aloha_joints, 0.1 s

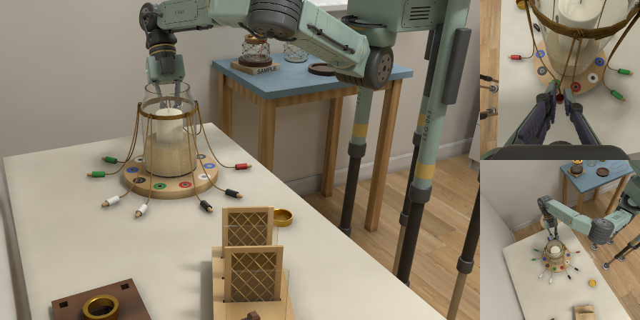R joints -26 118 99 101 77 107 26, 691 -78 90, 4 54 -84, 100 -9 -1, 13. Torso joints 584. Base. Camera 965 988 522, -35 -83 -44, -93 38 2
[-0.461, 2.052, 1.726, 1.771, 1.352, 1.862, 0.451, 0.11, 0.584, 0.000, 0.000, 0.000]

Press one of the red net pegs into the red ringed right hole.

[-0.323, 2.036, 1.871, 1.550, 1.323, 1.952, 0.375, 0.06, 0.582, 0.000, 0.000, 0.000]
